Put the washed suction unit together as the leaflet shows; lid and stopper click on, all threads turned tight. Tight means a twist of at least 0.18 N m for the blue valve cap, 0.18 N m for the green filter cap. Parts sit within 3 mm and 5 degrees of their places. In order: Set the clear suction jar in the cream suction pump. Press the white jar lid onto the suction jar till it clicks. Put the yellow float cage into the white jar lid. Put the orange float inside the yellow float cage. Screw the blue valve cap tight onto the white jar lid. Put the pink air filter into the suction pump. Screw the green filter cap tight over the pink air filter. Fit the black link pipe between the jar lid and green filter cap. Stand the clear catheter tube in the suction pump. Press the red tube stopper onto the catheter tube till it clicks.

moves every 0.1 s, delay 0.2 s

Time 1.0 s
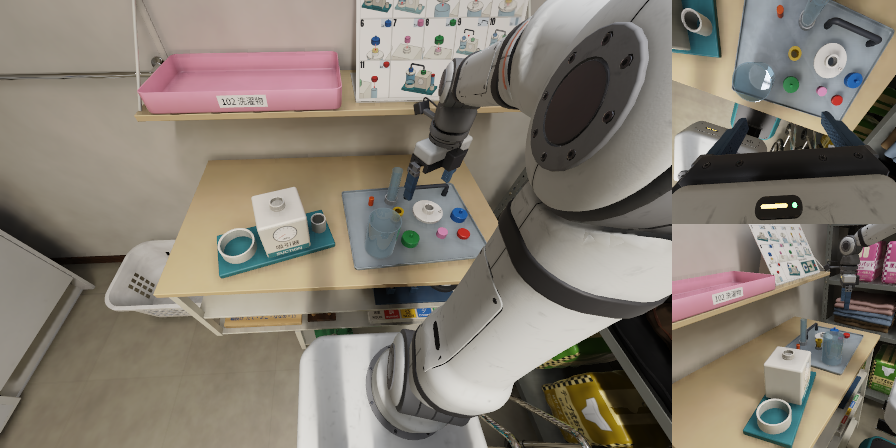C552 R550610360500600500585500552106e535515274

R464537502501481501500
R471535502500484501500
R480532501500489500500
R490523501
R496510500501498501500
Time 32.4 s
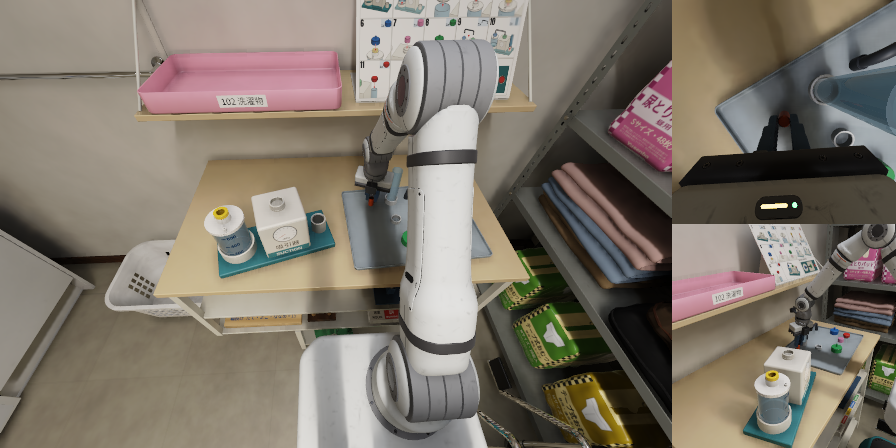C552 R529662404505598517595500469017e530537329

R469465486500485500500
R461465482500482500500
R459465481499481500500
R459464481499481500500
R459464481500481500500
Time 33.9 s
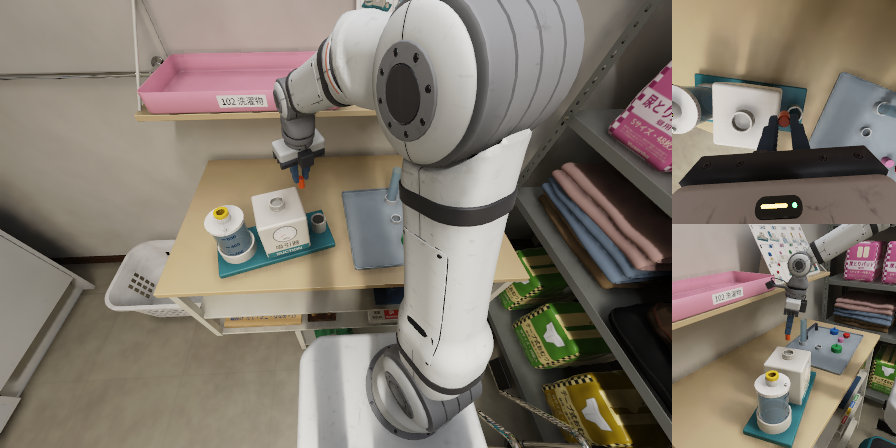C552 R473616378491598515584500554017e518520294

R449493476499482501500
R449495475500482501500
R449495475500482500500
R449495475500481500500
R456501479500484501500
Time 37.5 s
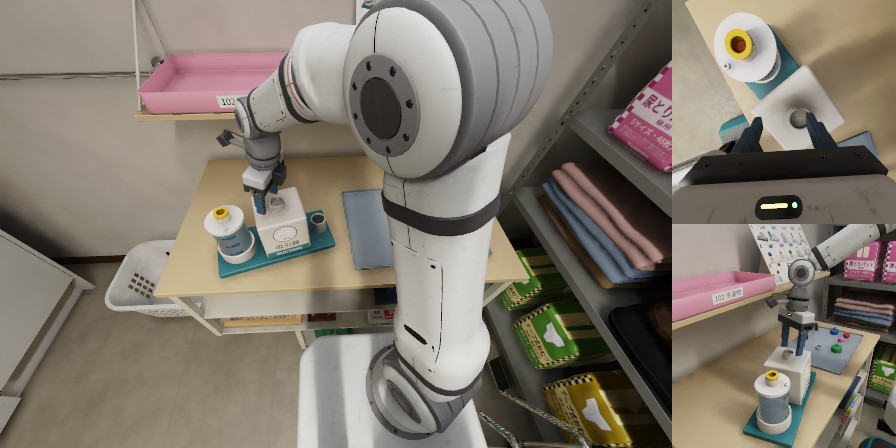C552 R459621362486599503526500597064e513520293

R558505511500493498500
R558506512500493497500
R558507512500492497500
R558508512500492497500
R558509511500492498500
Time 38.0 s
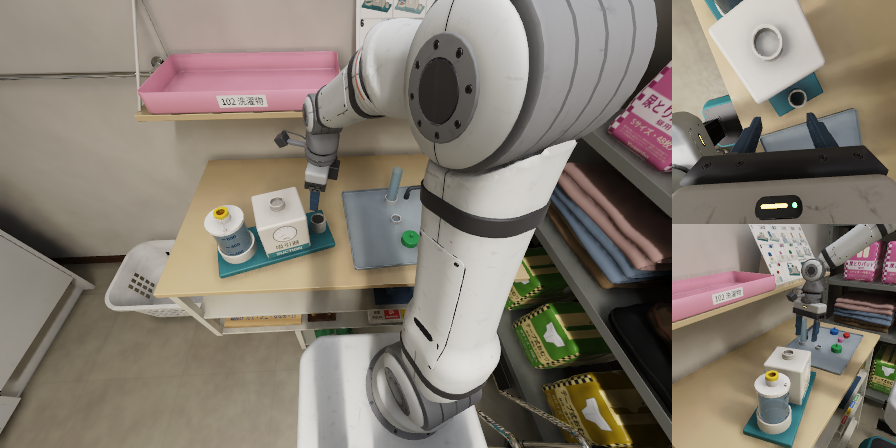C552 R489624368488599501512500599064e523519291

R558509511500492498500
R558510512500492497500
R558512512500492497500
R557513512500493497500
R558513512501493497500
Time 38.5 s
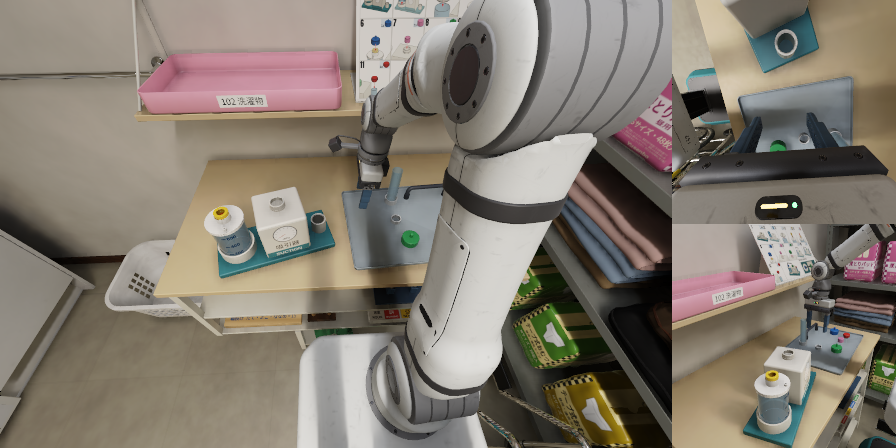C552 R519629373491600499497500600064e530519295

R557513512501492497500
R557515512500492498500
R557516512500492498500
R557517512501492497500
R556516511501492497500
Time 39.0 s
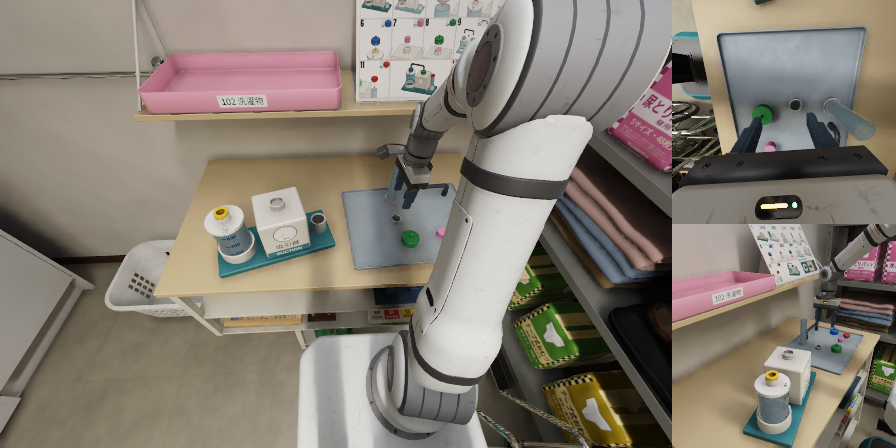C552 R548636378494600498484501599064e538522303

R556516512501492498500
R557517512500492498500
R556518511500493497500
R555517511501493497500
R556517512501492498500
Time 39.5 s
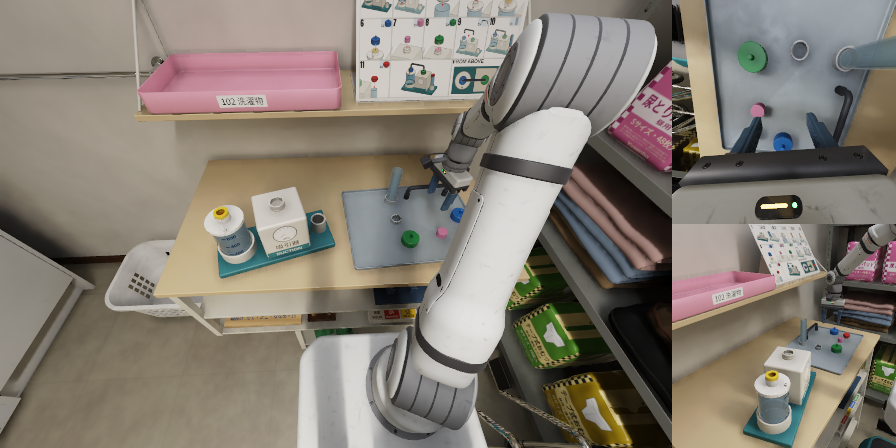C552 R577645384497600499469500595064e550529314

R548518510501493498500
R534522507501496499500
R518518504501498499500
R507510502
hold
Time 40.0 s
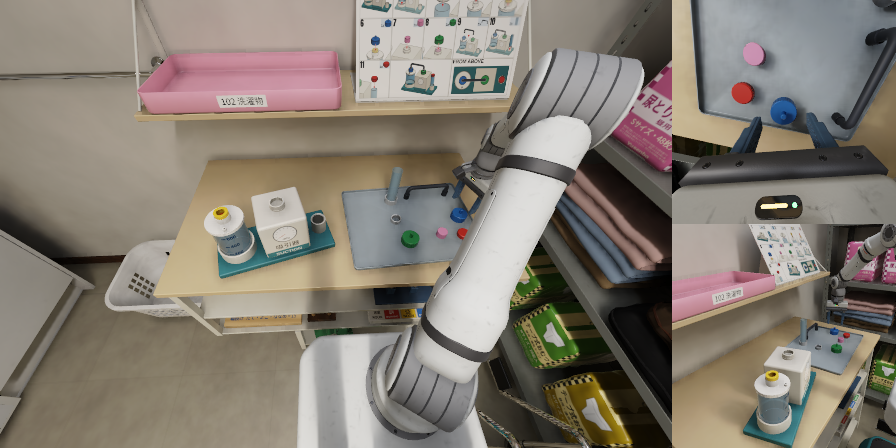C552 R601655388499600500460500591064e564538323

R499499500
R500499500
hold
R500500500
R499505500
R499511500
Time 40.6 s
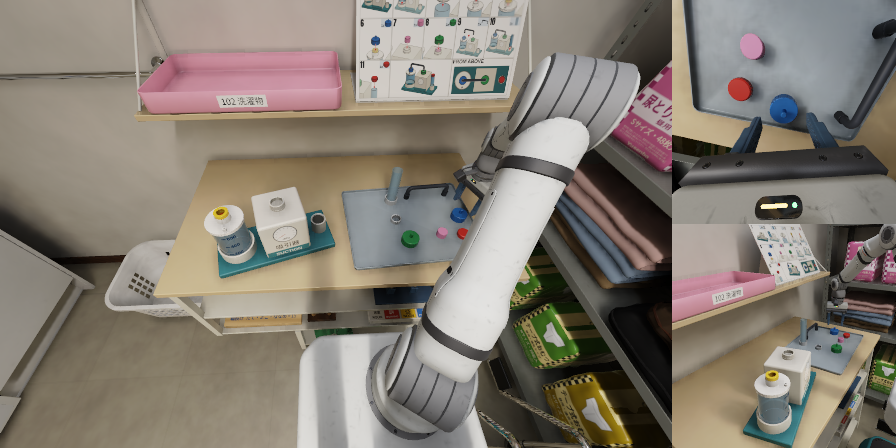C552 R601656388500600500459500591064e565540324

R499519500
R500523500500500500493
R500520499
R500513500
hold
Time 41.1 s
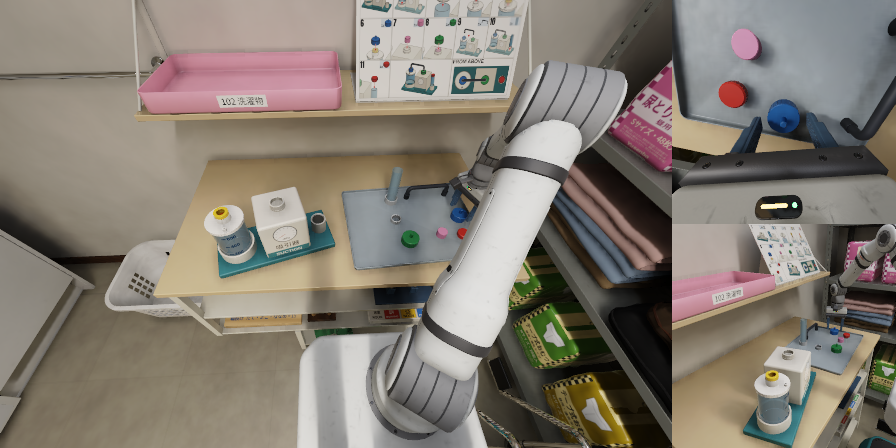C552 R601664388500600500459500591064e567543327

hold
hold
R500500500500500500460
R500500500500500500460
R500500500500500500460
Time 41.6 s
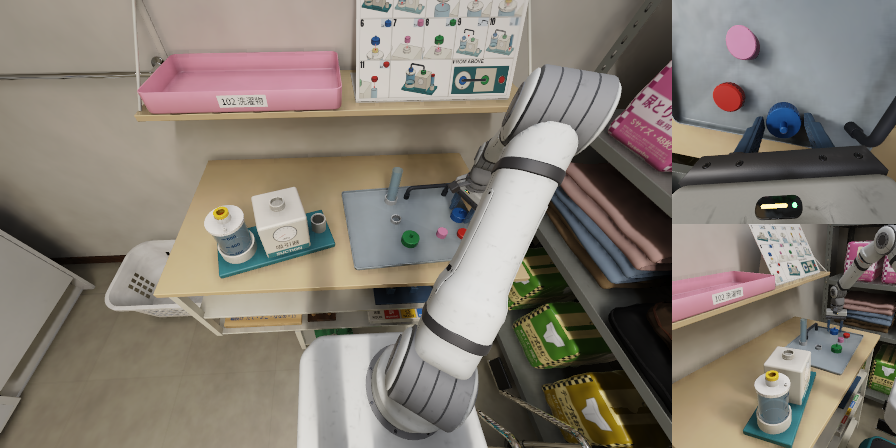C552 R601666388500600500459500591053e568544329

R500500499500500500490
R496494499500498500490
R489484497500495500490
R476477495500491500500
R460477492500487500500
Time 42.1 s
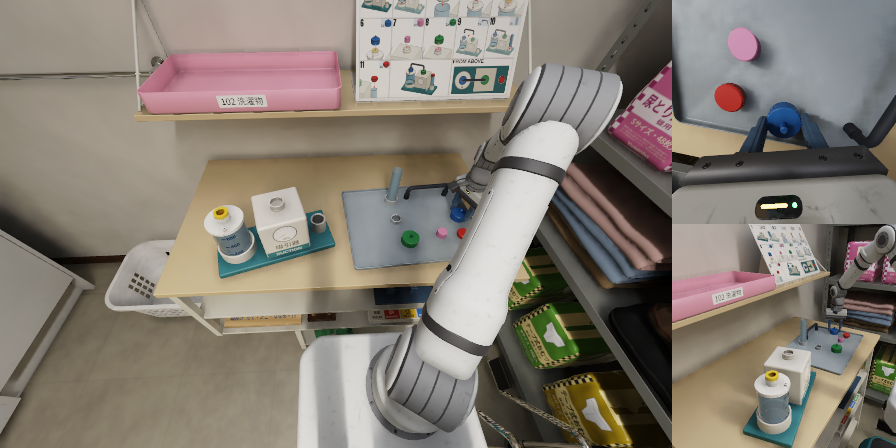C552 R600665388500600500457500590047e567544328

R450480491500485500500
R447481490499485500500
R447481489499486500500
R447481490500485501500
R447481490500485501500
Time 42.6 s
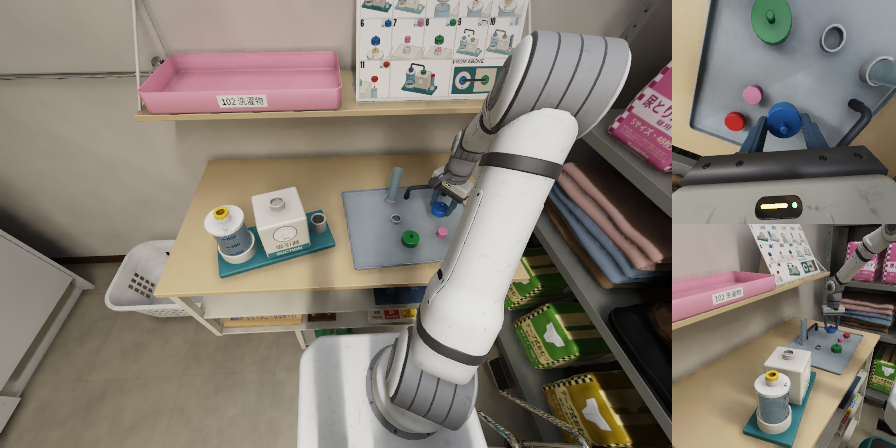C552 R578654384501600500437501578047e555534321

R448481490500485501500
R448482490500485500500
R447481489500485500500
R447481489499485501500
R447481490499485501500
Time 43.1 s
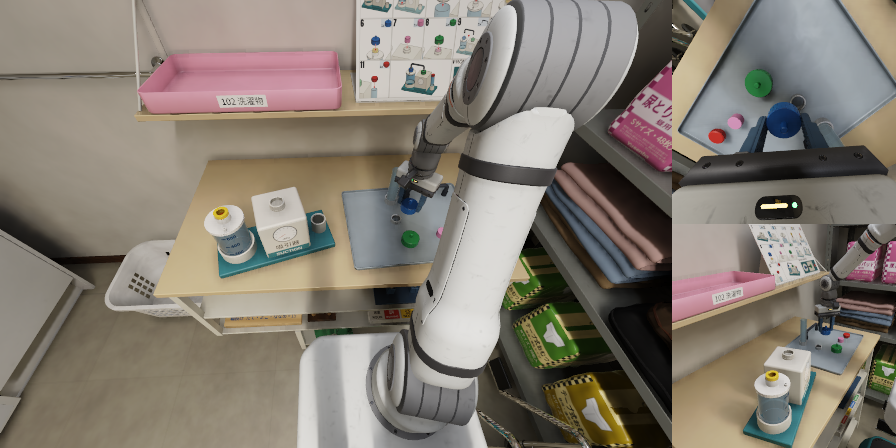C552 R551644379501600500419500558047e541525310

R447482490500486501500
R447481490500486501500
R448481490500485501500
R448481490500485500500
R447481490500485500500
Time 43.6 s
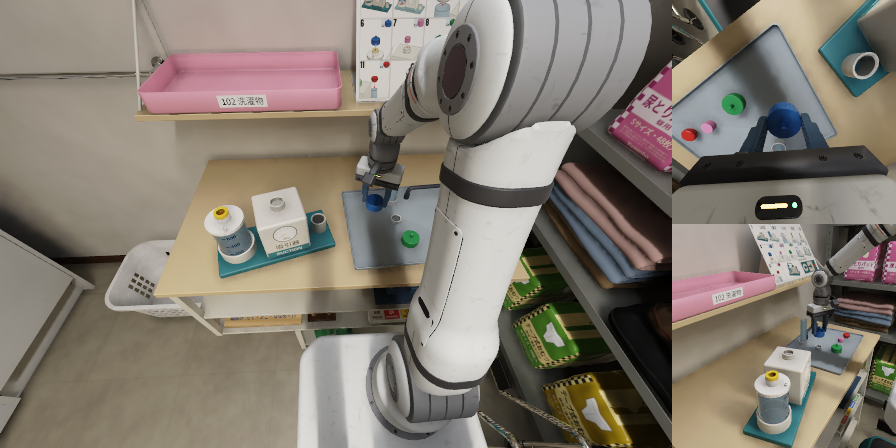C552 R523634374500600500406500535047e531521300

R447481490500485501500
R447481490499485501500
R447481490499485501500
R447482490500485501500
R447483490500486501500
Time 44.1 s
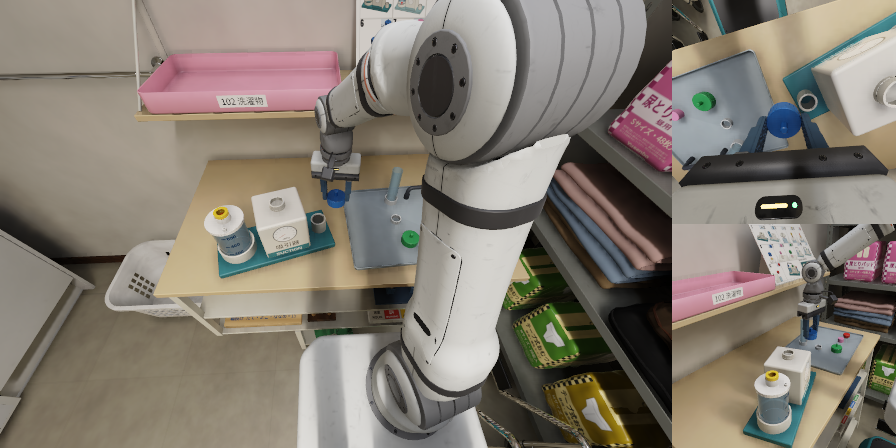C552 R496625369501600500400501508047e524519294

R446485490500486500500
R445487490500485500500
R445490490500485501500
R445491490499485501500
R445494489499485501500
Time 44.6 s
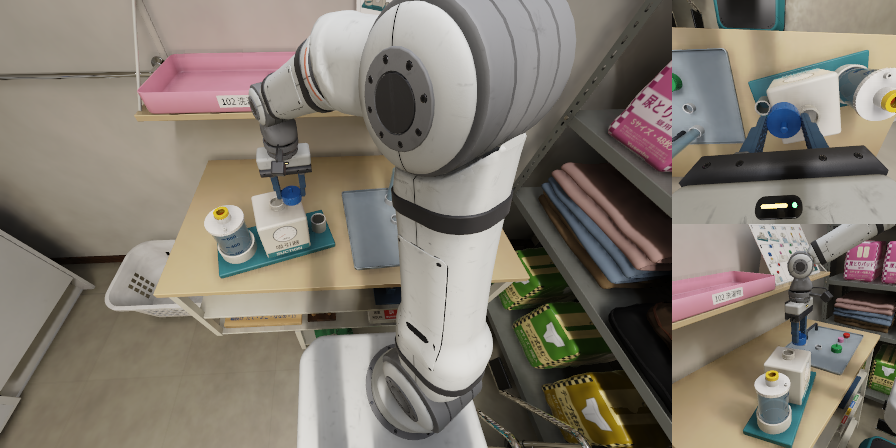C552 R468617364501600500402501482047e516520293

R445495489500485500500
R445496489500485500500
R444497490500486501500
R452503491500488501500
R466510493500492501500
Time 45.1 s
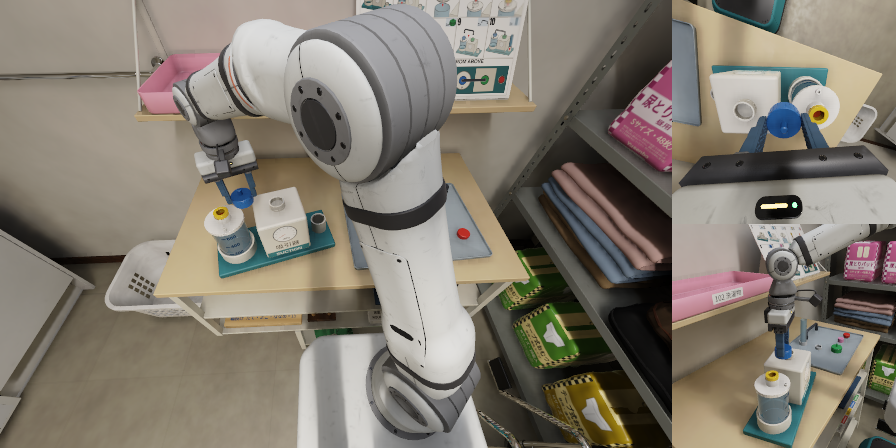C552 R439614359501600500410501456047e503524297

R482512496500495501500
R493507499
hold
hold
hold
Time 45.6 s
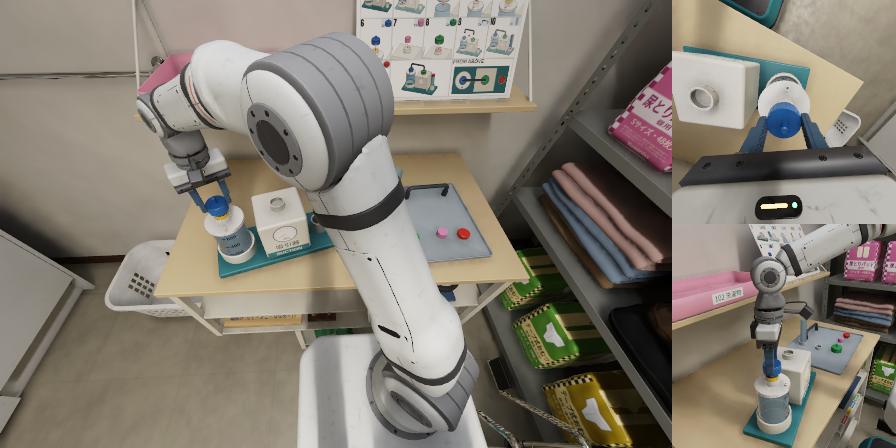C552 R427618357500600500416500446047e494529299

R500503501
R500507501
R500510501
R501511500
R501511500
R500512500
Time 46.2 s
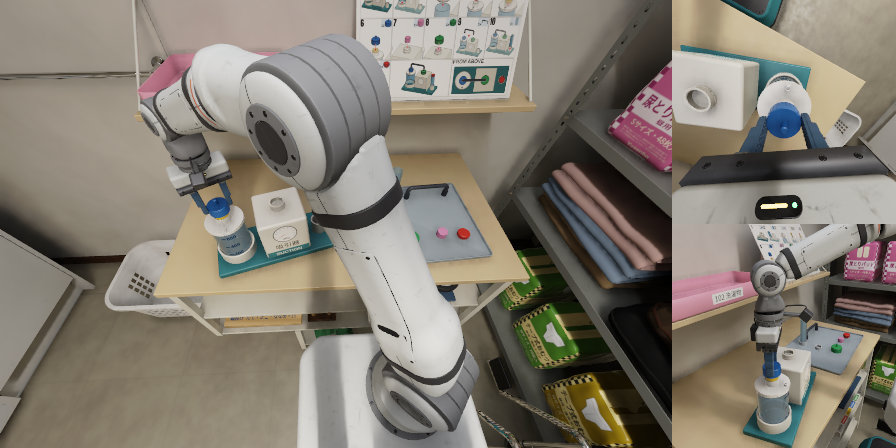C552 R427620357500600500415500447047e493529300

R500508500
hold
hold
R501504500500523499500
R501504500499545499500
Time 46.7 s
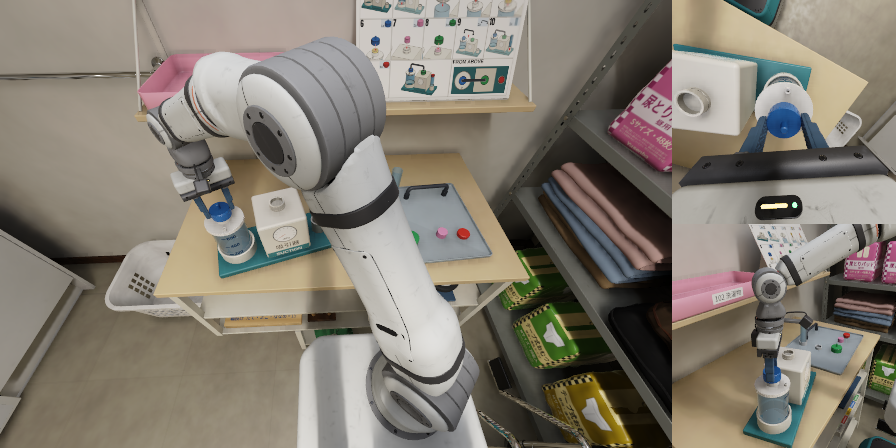C552 R426624357499600500415499447047e493530301

R501504500499556499500
R501503500499557499500
R501503500499558499500
R501503500499558500500
R501503500499558500500
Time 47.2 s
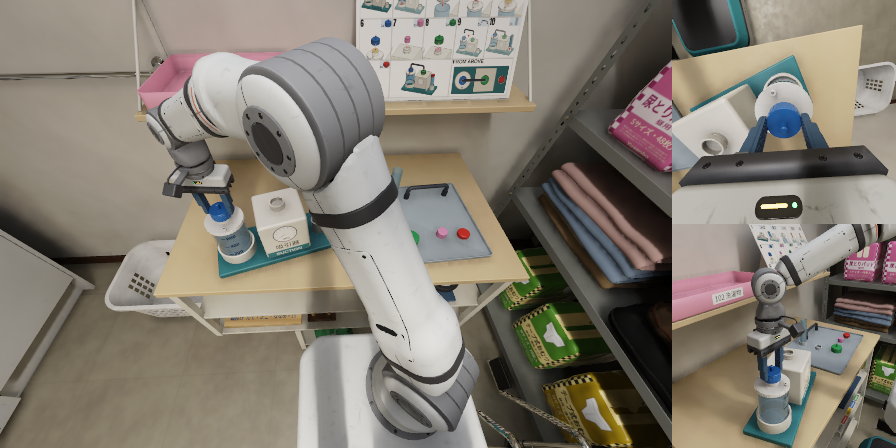C552 R426624357499600500401499514047e492530301

R501503499499558500500
R501503499499558499500
R501503500499558500500
R501503500499558500500
R501503500499558500500
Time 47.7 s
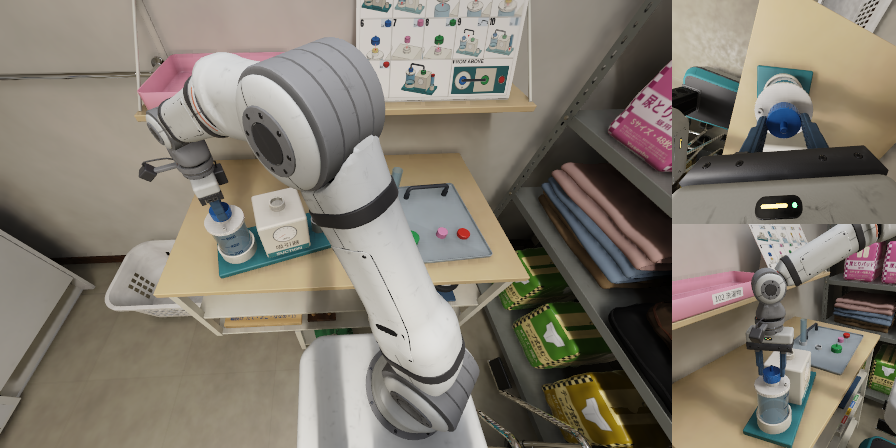C552 R426624357500600500461500592047e492530301

R500503500499557500500
R500503500499557500500
R500502500500558500500
R501502500500558500500
R501502500500558500500
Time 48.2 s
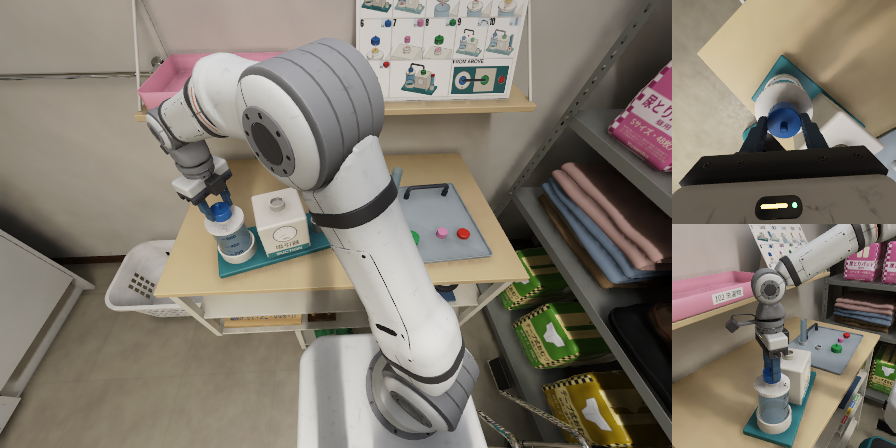C552 R426624357500600500557500582047e492530301

R501502500500558500500
R500502500500558500500
R501502500500558500500
R501502500500558500500
R501502500500558500500
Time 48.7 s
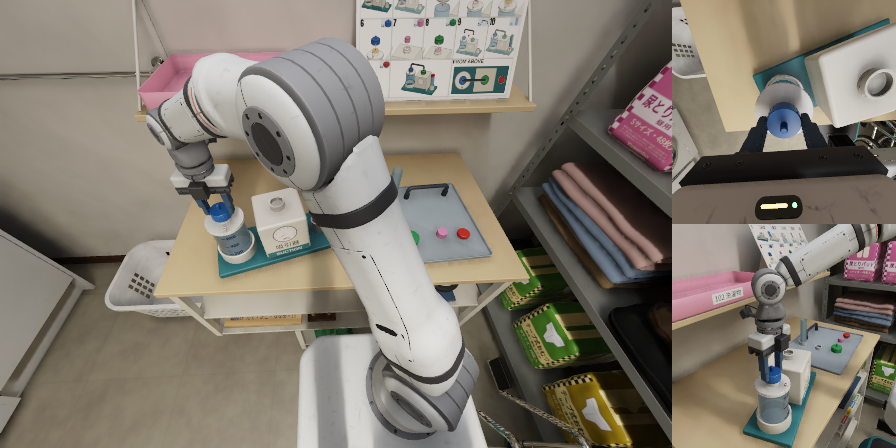C552 R426624357500600500600500493047e492530301

R501502500499557500500
R501502501499557500500
R501502500500558499500
R500501500500558499500
R500501500500558499500
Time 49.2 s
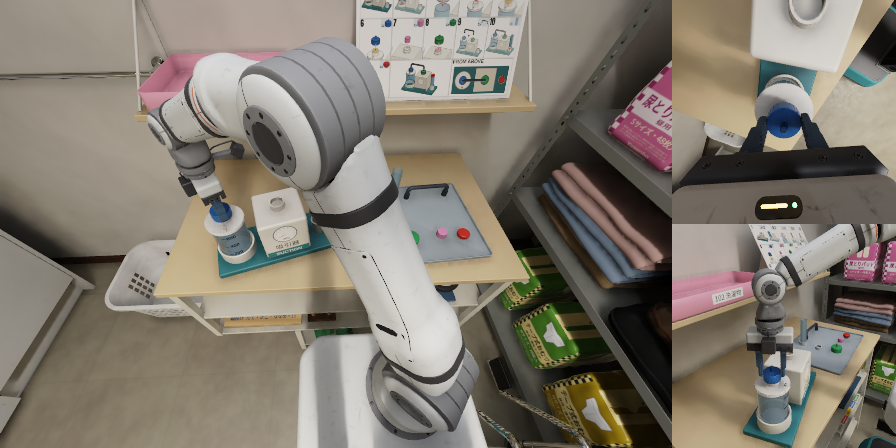C552 R427624357499600500547500412047e493530301

R501501500499555500500
R501501500500538500500
R501501500500520500510
hold
R500500500
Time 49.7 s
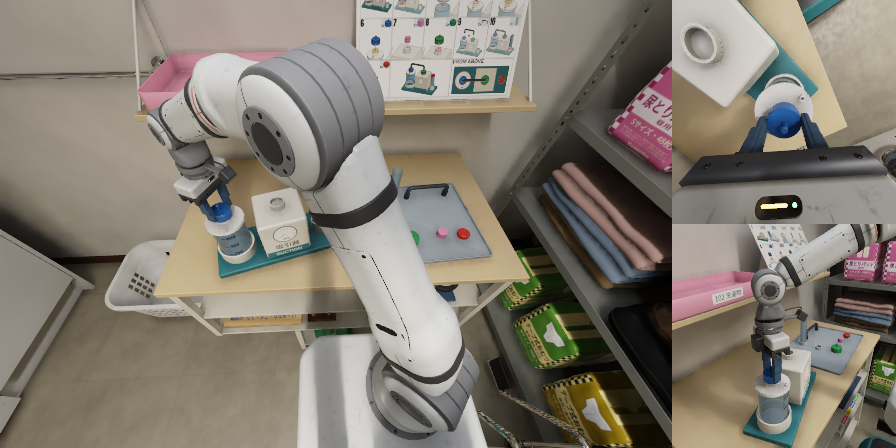C552 R427624357500600500458500409047e492530301

hold
R500499500500497500500
R500499500500479500500
R500499500500458500500
R500500500501447500500
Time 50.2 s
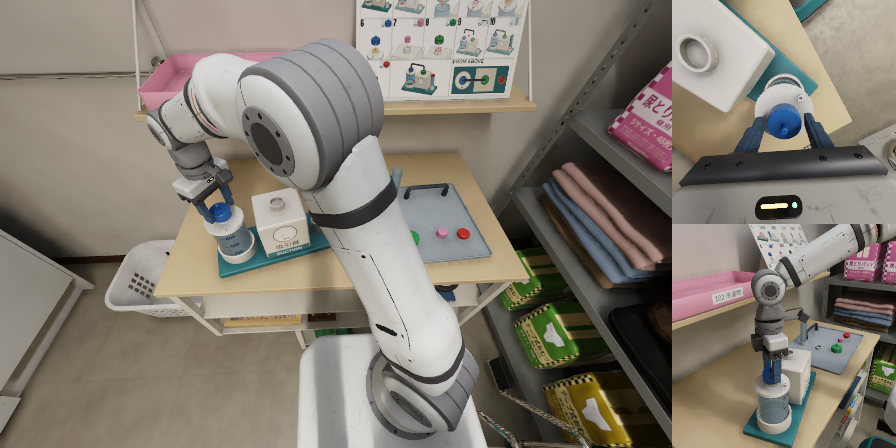C552 R427624357500600500453500412057e492530301

R501500500501446500500
R500500500500446500500
R500499500500445500500
R500500500500445500500
R500500499501446500500
